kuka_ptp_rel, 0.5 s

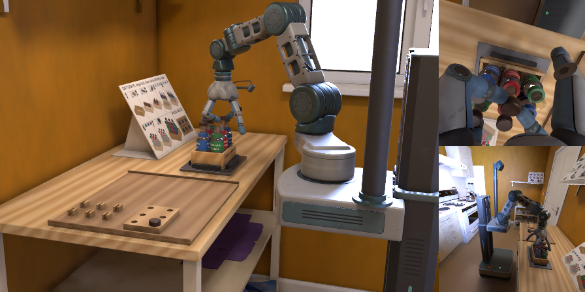R joints 68 -37 22 97 0 61 -92, 462 -364 946, 0 0 -100, 50 87 0, 24, tips 0 -21 126, 98 0 156, 0 21 126, -98 0 156. Torso joints 570. Base. Camera -69 1365 1331, 29 -93 -25, -95 -30 1

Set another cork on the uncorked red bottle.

PTP_REL {A1 -0.10, A2 0.04, A3 0.52, A4 0.12, A5 0.00, A6 -0.63, A7 0.06}
GRIP(8.3)
